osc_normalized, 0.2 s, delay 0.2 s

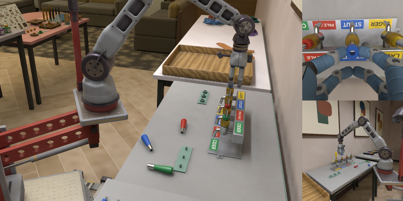R 853 -244 194, 1 -1 -100, 57 82 0, 16, tips 18 -16 146, 18 16 146, -18 6 143, -18 -7 143. Base. Camera 129 -1254 700, 29 85 -45, 95 -31 2

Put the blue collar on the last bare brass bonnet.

[0.004, 0.001, -0.071, 0.000, 0.000, 0.000, 0.99, 0.000, 0.000, 0.000, 0.000, 0.000, 0.000, 0.000, 0.000, 0.000, 0.000, 0.000, 0.000, 0.000, 0.000, 0.000]
